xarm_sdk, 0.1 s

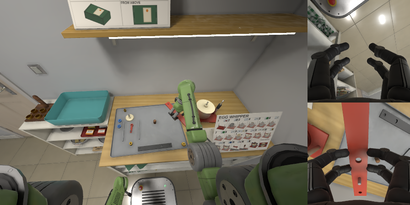R 496 -196 1060, -1 1 -100, -47 88 1, 31, tips 19 -24 130, 18 23 129, -18 23 130, -18 -23 130. L 130 255 606, -10 24 -97, -83 51 21, 40, tips 18 28 147, 18 -28 147, -18 -28 147, -18 28 147. Base. Camera 109 -6 1680, 64 -4 -77, -7 -100 0
right.set_servo_cartesian([495.8, -196.4, 1060.0, 179.4, -0.1, -151.8])
right.set_gripper_position(208)
right.move_thumb(18.5, -24.3, 129.8)
right.move_index(18.4, 22.6, 129.5)
right.move_middle(-18.4, 23.3, 129.5)
right.move_ring(-18.4, -23.5, 129.6)
left.set_servo_cartesian([130.3, 254.9, 605.5, 167.8, 8.7, -123.3])
left.set_gripper_position(269)
left.move_thumb(18.4, 28.1, 146.7)
left.move_index(18.4, -27.8, 146.5)
left.move_middle(-18.4, -27.8, 146.5)
left.move_ring(-18.4, 27.7, 146.5)
base.move(0.0, 0.0, 0.0)

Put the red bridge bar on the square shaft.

right.set_servo_cartesian([507.2, -226.1, 1069.6, 179.9, -0.3, -171.8])
right.set_gripper_position(108)
right.move_thumb(18.5, -18.3, 126.9)
right.move_index(18.4, 12.3, 125.3)
right.move_middle(-18.4, 11.8, 124.8)
right.move_ring(-18.4, -11.8, 125.0)
left.set_servo_cartesian([130.0, 255.2, 605.4, 167.8, 8.8, -123.3])
left.set_gripper_position(267)
left.move_index(18.4, -27.6, 146.7)
left.move_middle(-18.4, -27.6, 146.7)
left.move_ring(-18.4, 28.3, 146.7)
base.move(0.0, -0.2, 0.0)
